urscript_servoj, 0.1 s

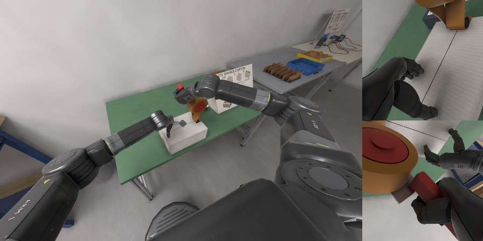R joints 64 61 -64 110 56 -47 -104, 574 -255 315, 99 -3 -15, -10 60 -80, 0, tips 36 59 91, 18 32 79, 6 31 77, -8 26 74, -19 29 71. L joints 65 -1 -85 71 36 -59 50, 501 -155 118, 1 -1 -100, -86 51 -2, 80, tips 16 1 124, 21 -94 125, 4 -95 126, -12 -95 122, -28 -96 106. Torso joints 377. Base. Head -24 47. Camera 63 -34 688, 62 -27 -74, -41 -91 0
servoj([1.1096, 1.0634, -1.1246, 1.9260, 0.9690, -0.8273, -1.8089]) # right
rq_move(255) # right
set_thumb([0.036, 0.059, 0.091]) # right
set_index([0.018, 0.032, 0.079]) # right
set_middle([0.006, 0.031, 0.077]) # right
set_ring([-0.008, 0.026, 0.074]) # right
set_little([-0.019, 0.029, 0.071]) # right
servoj([1.1286, -0.0257, -1.4898, 1.2353, 0.6302, -1.0371, 0.8730]) # left
rq_move(42) # left
set_thumb([0.016, 0.001, 0.124]) # left
set_index([0.021, -0.094, 0.125]) # left
set_middle([0.004, -0.095, 0.126]) # left
set_ring([-0.012, -0.095, 0.122]) # left
set_little([-0.028, -0.096, 0.106]) # left
set_torso([0.377])
set_base([0.000, 0.000, 0.0000])
set_head([-0.4180, 0.8269])

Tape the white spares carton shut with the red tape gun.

servoj([1.1035, 1.0457, -1.1278, 1.9309, 0.9398, -0.8346, -1.7833]) # right
set_thumb([0.034, 0.061, 0.089]) # right
set_index([0.019, 0.031, 0.076]) # right
set_middle([0.006, 0.032, 0.074]) # right
set_ring([-0.008, 0.026, 0.071]) # right
set_little([-0.018, 0.029, 0.066]) # right
servoj([1.1203, -0.0296, -1.4945, 1.2189, 0.6342, -1.0317, 0.8693]) # left
rq_move(45) # left
set_thumb([0.017, -0.001, 0.125]) # left
set_index([0.022, -0.094, 0.125]) # left
set_middle([0.004, -0.097, 0.126]) # left
set_base([0.000, 0.000, -0.0001])
